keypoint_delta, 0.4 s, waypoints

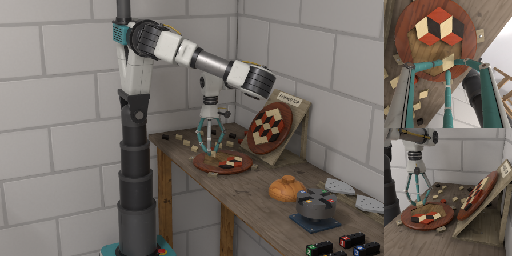R 73 737 2004, 0 100 0, -91 0 -41, 30, tips 0 -23 200, 21 12 199, -15 9 198. Base. Camera 1596, 0 30 95, 100 0 0

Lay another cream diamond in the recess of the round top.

R509508463488500493512500503t500503499i496497499m499500500 B500500500
